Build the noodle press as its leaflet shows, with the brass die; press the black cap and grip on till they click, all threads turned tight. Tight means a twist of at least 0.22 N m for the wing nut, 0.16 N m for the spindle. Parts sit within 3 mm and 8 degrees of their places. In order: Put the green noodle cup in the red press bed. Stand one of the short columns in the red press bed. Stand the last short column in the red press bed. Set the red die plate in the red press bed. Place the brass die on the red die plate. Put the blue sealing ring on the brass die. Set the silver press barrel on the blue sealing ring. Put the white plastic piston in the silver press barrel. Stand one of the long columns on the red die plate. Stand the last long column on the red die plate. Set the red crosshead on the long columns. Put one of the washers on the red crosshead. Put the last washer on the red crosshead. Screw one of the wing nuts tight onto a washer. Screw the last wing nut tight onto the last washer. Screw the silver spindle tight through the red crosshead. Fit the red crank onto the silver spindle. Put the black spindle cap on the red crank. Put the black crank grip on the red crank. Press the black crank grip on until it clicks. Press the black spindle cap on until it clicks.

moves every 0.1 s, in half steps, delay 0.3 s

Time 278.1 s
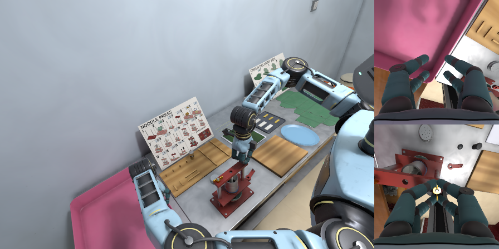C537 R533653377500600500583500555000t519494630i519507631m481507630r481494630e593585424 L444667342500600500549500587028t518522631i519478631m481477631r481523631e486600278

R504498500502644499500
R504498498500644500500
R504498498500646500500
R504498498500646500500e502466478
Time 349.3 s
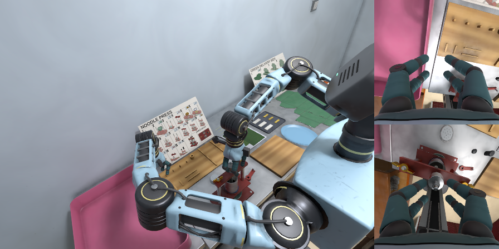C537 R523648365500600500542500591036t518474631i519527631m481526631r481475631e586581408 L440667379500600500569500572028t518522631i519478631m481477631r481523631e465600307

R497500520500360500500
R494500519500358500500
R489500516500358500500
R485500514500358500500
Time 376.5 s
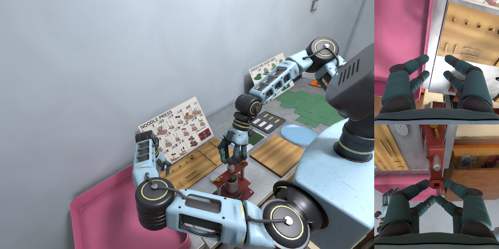C537 R517637365461586468558497419023t518481630i519519630m481504630r481493630e606569413 L440667379500600500569500572028t518522631i519478631m481477631r481523631e465600307

R502500499507500490500i502488496
Ri502488496
R504500499i502488496
R503502500i502488496
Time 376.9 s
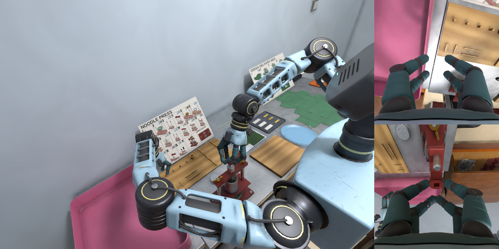C537 R516638365466590471558496419023t518481630i519519630m481504630r481493630e603568410 L440667379500600500569500572028t518522631i519478631m481477631r481523631e465600307

Ri502488496
Ri502488496
Ri502488496
Ri502488496
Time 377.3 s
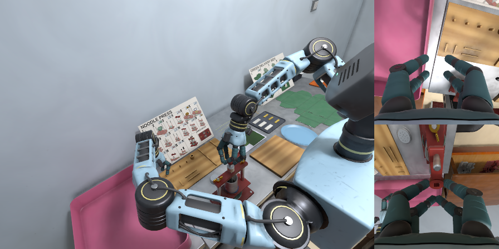C537 R517638365468591472558496419023t518481630i519519630m481504630r481493630e602568410 L441667379500600500569500572028t518522631i519478631m481477631r481523631e465600307

Ri502488496
Ri502488496
Ri502488496
R504500499i502488496
R505500496i502488496
R505502496i502488496
R504504499i502488496
R504508499i502488496
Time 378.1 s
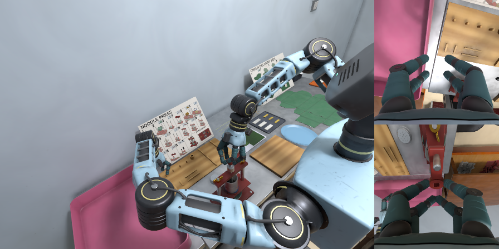C537 R516638365468591472558496419023t518481630i519519630m481504630r481493630e602568410 L440667379500600500569500572028t518522631i519478631m481477631r481523631e465600307

R503510500i502488496
R504510499i502488496
R503510500i502488496
R504508499i502488496
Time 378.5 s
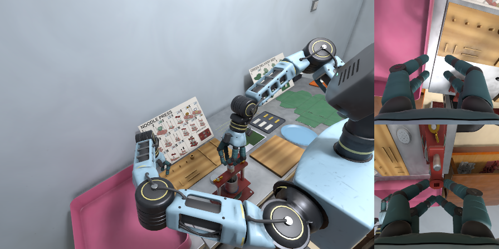C537 R517640365468591472558496419023t518481630i519519630m481504630r481493630e602568410 L440667379500600500569500572028t518522631i519478631m481477631r481523631e465600307

R502506499i502488496
R503504498i502488496
R503504500i502488496
R504504499i502488496
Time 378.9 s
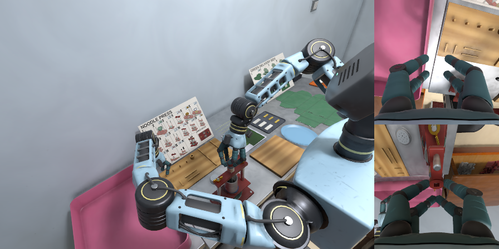C537 R517641365468591472558496419023t518481630i519519630m481504630r481493630e601569410 L440667379500600500569500572028t518522631i519478631m481477631r481523631e465600307

R504506499i502488496
Ri502488496
Ri502488496
Ri502488496
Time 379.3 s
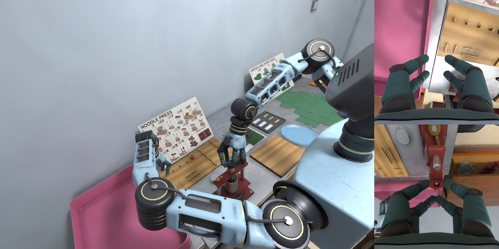C537 R517642365468591472558496419023t518480630i519519630m481504630r481493630e601569410 L440667379500600500569500572028t518522631i519478631m481477631r481523631e465600307

Ri502488496
Ri502488496
Ri502488496
Ri502488496
Ri502488496
R504504499i502488496
R503512498i502488496
R503516498i502488496
Rt501509498i502487496m500489495r500511495
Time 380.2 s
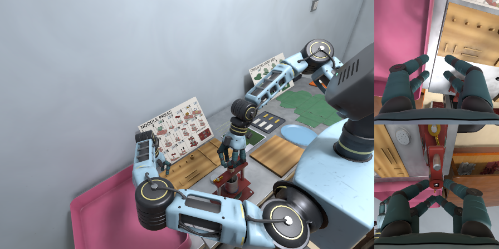C537 R517643365468591472558496419023t518480630i519519630m481504630r481493630e601569410 L440667379500600500569500572028t518522631i519478631m481477631r481523631e465600307

Rt501511497i502484494m500486493r500514493
R504500499t500509498i502487495m500489494r500511495
Rt500511497i502484494m500487493r500514493
Rt500513496i502482493m500484491r500516492
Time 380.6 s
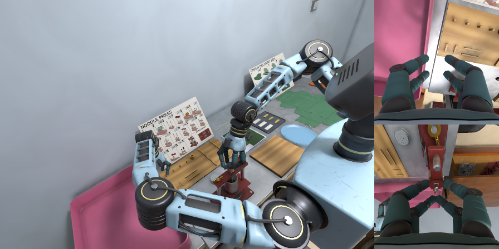C537 R517645365468591472558496419023t518480630i519519630m481504630r481493630e600569410 L440667379500600500569500572028t518522631i519478631m481477631r481523631e465600307

Rt500510497i501485495m500487493r500513494
Rt500503499i500495498m500496498r500505498
Rt500499500i500501500m500501500r500499500
Rt500496500i500503500m500503500r500497500
Rt500495500i500505500m500505500r500495500
Rt500490500i500510500m500520500r500484500
Rt500493500i500506500m500519501r500484501
Rt500499501i500503501m500516501
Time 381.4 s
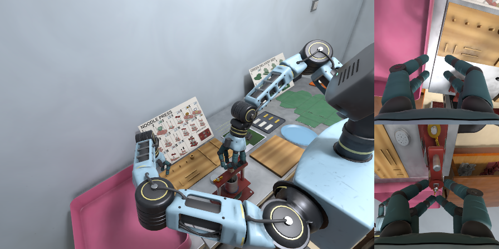C537 R517645365468591472558496419028t518477630i519521631m481506630r481490630e600569410 L440667379500600500569500572028t518522631i519478631m481477631r481523631e465600307

R503498500
Ri500499500r500497500
R503494500
R502476499
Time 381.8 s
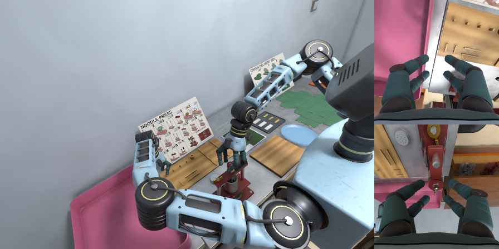C537 R517645365468591472558496419040t518471631i519528631m481524631r481475631e600569410 L440667379500600500569500572028t518522631i519478631m481477631r481523631e465600307

R503456500t501501500m500499500
R506440505502500499500t501506498i500491498m500491498r500509498
R509436516505500496500t500502500i500498500m500498500r500502500
R518450541507500490500t500508498i500489497m500489497r500511497
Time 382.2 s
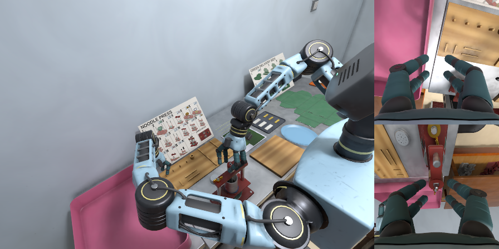C537 R517643365468591472558496419038t518473631i519527631m481526631r481473631e601569410 L440667379500600500569500572028t518522631i519478631m481477631r481523631e465600307

R527470570512500483500t500499501i500502501m500503501r500498501
R535496594516500478500m500503501
R538516601518500477500
R532528583516500481500
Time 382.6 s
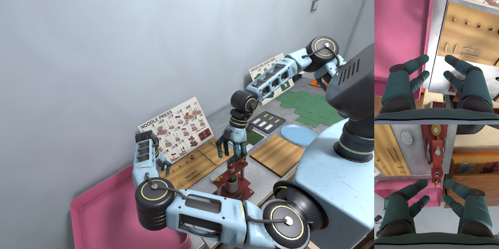C537 R518634369471592475558496418025t519479630i519520629m481520630r481480629e605567410 L441666379500600500569500572028t518522631i519478631m481477631r481523631e465600307

R526532561512500486500
R519542546512500489500
R518556544510500490500
R520576547509500488500
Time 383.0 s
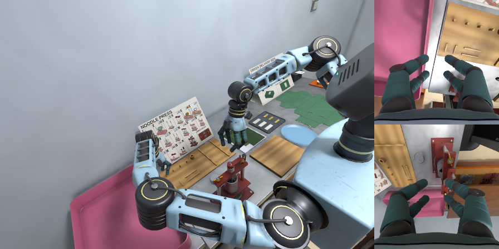C537 R524636385482597483557496418032t519476631i519524631m481524631r481476631e607568412 L441667379500600500569500572028t518522631i519478631m481477631r481523631e465600307

R522588549509500488500
R518580541508500491500e479522506
R514564529507500492500
R512562526506500495500
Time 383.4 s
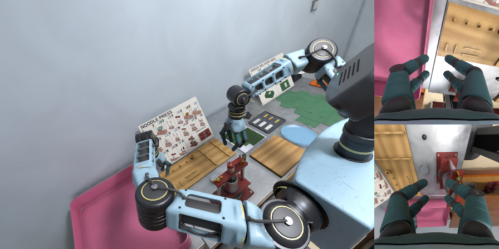C537 R526646392488599488557497418032t519476631i519524631m481524631r481476631e605572414 L440667379500600500569500572028t518522631i519478631m481477631r481523631e465600307

R513576528507500492500
R515604536508500491500
R518628541508500491500
R518642544508500491500
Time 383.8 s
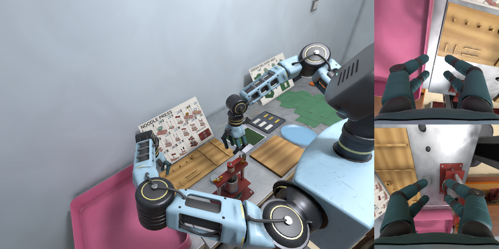C537 R529658398493599492557497418032t519476631i519524631m481524631r481476631e602575415 L440667379500600500569500572028t518522631i519478631m481477631r481523631e465600307

R519646538508500491500e469594526
R514632529e475604526
R512612519505500496500e485598524
R507578510e494572515
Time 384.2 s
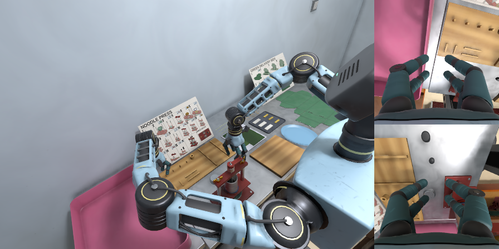C537 R531679405499600496557497418032t519476631i519524631m481524631r481476631e596586418 L440667379500600500569500572028t518522631i519478631m481477631r481523631e465600307

R505550504e497552510
R503526500
hold
hold
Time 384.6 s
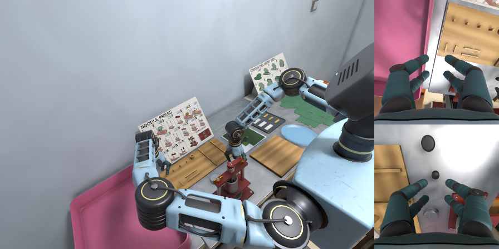C537 R532697409502600498557497418033t519476631i519524631m481524631r481476631e594599421 L440667379500600500569500572028t518522631i519478631m481477631r481523631e465600307

hold
hold
R502516499
R500532500
R502540499
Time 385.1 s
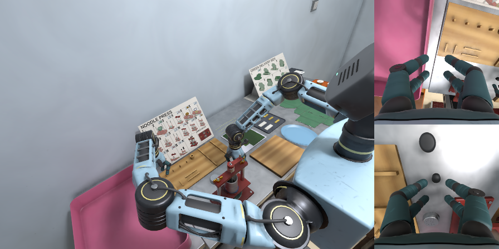C537 R532699409501600498557498418033t519476631i519524631m481524631r481476631e594601421 L440667379500600500569500572028t518522631i519478631m481477631r481523631e465600307

R502534499e496534501
R502522499
hold
hold
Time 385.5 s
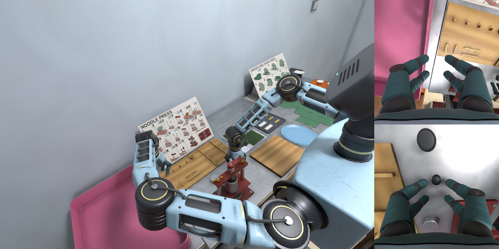C537 R532704409501600498557498418033t519476631i519524631m481524631r481476631e593605421 L440667379500600500569500572028t518522631i519478631m481477631r481523631e465600307

Rt500505500i500495500m500495500r500505500
hold
Rt500506500i500495500m500495500
Rt500505500i500495500m500495500r500505500
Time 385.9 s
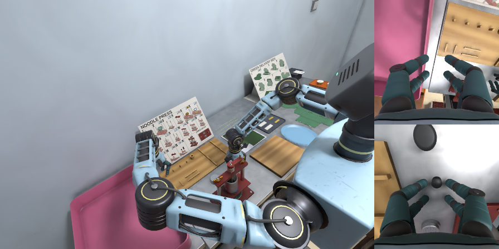C537 R532706409501600499557498418032t519476631i519524631m481524631r481476631e593607421 L441666379500600500569500572028t518522631i519478631m481477631r481523631e465600307

R504500499t500505500i500495500m500495500r500505500
Rt500506500i500495500m500495500
Rt500501500i500499500m500495500r500505500
Ri500500499m500495500r500505500
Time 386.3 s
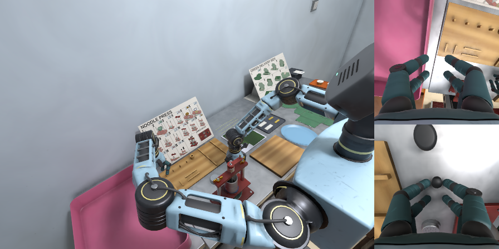C537 R532706409501600499557498418020t519482631i519518631m481518631r481482631e593606421 L440667379500600500569500572028t518522631i519478631m481477631r481523631e465600307

Ri500500499m500495500
Rm500495500r500505500
Rm500495500r500505500
Rm500495500
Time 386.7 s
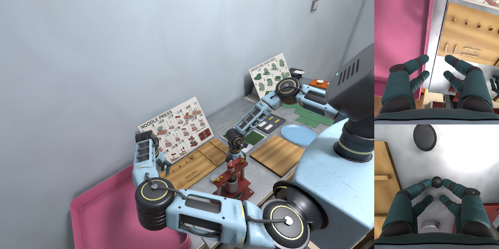C537 R532706409501600499557498418018t519484631i519518631m481512631r481487631e593606421 L440667379500600500569500572028t518522631i519478631m481477631r481523631e465600307

Rm500495500r500505500
Rt500503499i500497499m500497499r500503499
Rt500508497i500489496m500491495r500510495
Rt500512495i500482493m500484490r500516491
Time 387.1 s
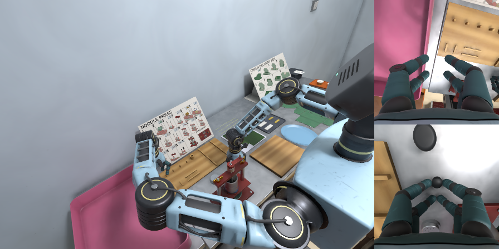C537 R532706409501600499557498418019t519484631i519518631m481507631r481492631e593606421 L440667379500600500569500572028t518522631i519478631m481477631r481523631e465600307

Rt500513495i500481492m500482490r500517490
hold
Rt500510497i500484494m500486493r500514493
Rt500505498i500490497m500492496r500508496
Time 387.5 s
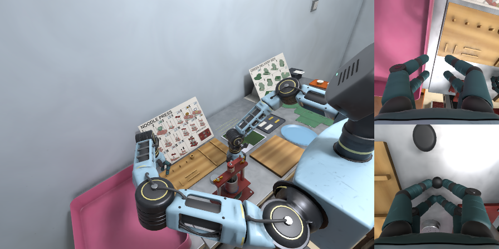C537 R532706409501600498557498418015t519486630i519517630m481505630r481494630e593607421 L440667379500600500569500572028t518522631i519478631m481477631r481523631e465600307

Rt500504499i500492498m500493497r500506497
hold
Ri500491497
R503492500
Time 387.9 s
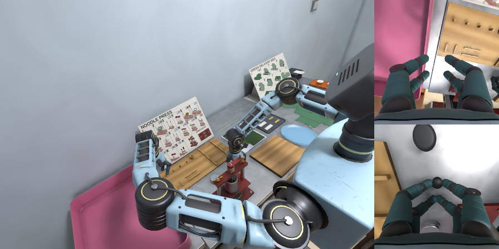C537 R532706409501600498557498418016t519486631i519517631m481505630r481494630e593607421 L440667379500600500569500572028t518522631i519478631m481477631r481523631e465600307

R503480500
R500454497
R500420493500502500500
R495388484500504500500
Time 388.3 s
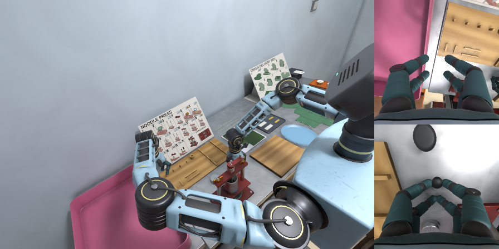C537 R532705409501600499557498418016t519485631i519517631m481505630r481493630e593606421 L440667379500600500569500572028t518522631i519478631m481477631r481523631e465600307

R490364467500508500500t500507498i500490497m500491496r500509496
R486352455500510500500t500508497i500488496m500489495r500511495
R483346448499512498500t500509497i500486495m500487494r500513494
R481346444499512498500t500510496i500484494m500486493r500514493
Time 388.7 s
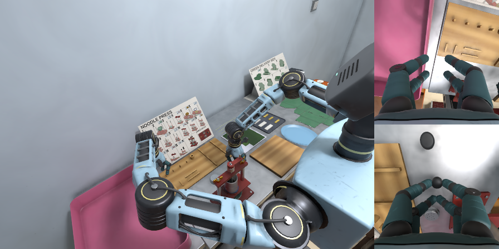C537 R531690406501600499555499417016t519485631i519517631m481505630r481493630e596597422 L440667379500600500569500572028t518522631i519478631m481477631r481523631e465600307

R480346443499514498500t500511495i500482492m500484491r500516491
R480352443499514498500t500512495i500481492m500483491r500517491e492434463
R478362441499514498500
R482388446499512498500
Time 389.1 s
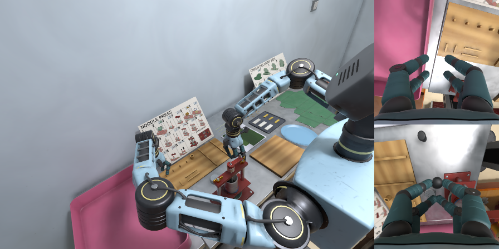C537 R528664398501600499549499413015t519486631i519517631m481505630r481494630e597584418 L440667379500600500569500572028t518522631i519478631m481477631r481523631e465600307

R486420455497510500500
R486442458497510500500
R483446450497512500500
R474448429500518500500t500507498i500487495m500489495r500511495
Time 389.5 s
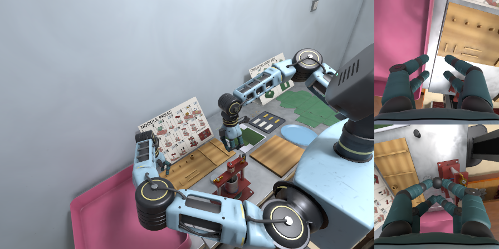C537 R524644389501600499543498410014t519486630i519517631m481505630r481494630e596575412 L440667379500600500569500572028t518522631i519478631m481477631r481523631e465600307

R465454404500524500500t500504499i500492497m500494497r500506497
R462474396500524500500
R467498412498520501500t500505498i500491497m500492496r500508497
R480520443498514501500t500507497i500488496m500490495r500510495
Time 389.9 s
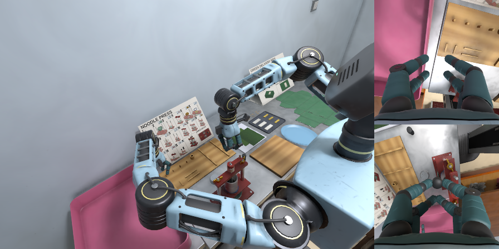C537 R520636379501600498534498406015t519486631i519517631m481505630r481494630e591572405 L441667379500600500569500572028t518522631i519478631m481477631r481523631e465600307

R492532473t500508497i500486495m500488494r500512495
R500530490t500507497i500488495m500490495r500510495
R503520498t500504499i500491497m500493497r500507497
R503510498
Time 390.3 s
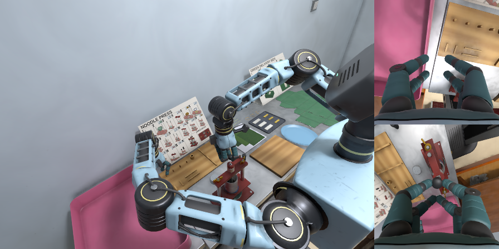C537 R515637367501600498525498403015t519486631i519517631m481505630r481494630e584572399 L440667379500600500569500572028t518522631i519478631m481477631r481523631e465600307

Ri500492497
Rt500506498
hold
hold
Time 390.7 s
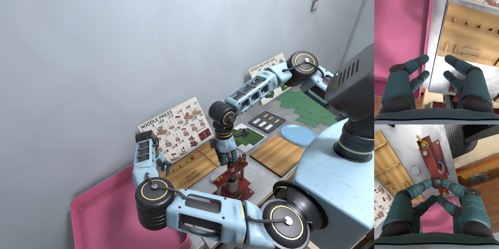C537 R515640366501600497525497403016t519485631i519517631m481505631r481494630e584573399 L440667379500600500569500572028t518522631i519478631m481477631r481523631e465600307

R504500499503500500500
R503502498504502502500
hold
R503504498
hold
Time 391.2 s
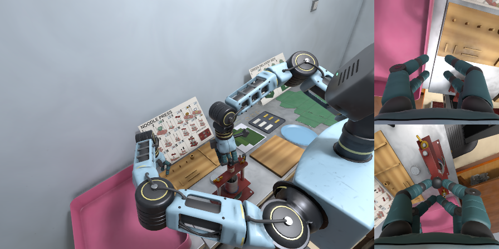C537 R515640366501600498524498403016t519485631i519517631m481505631r481494630e584572399 L440667379500600500569500572028t518522631i519478631m481477631r481523631e465600307

R504504499
R503504500
R503506500
R503506500
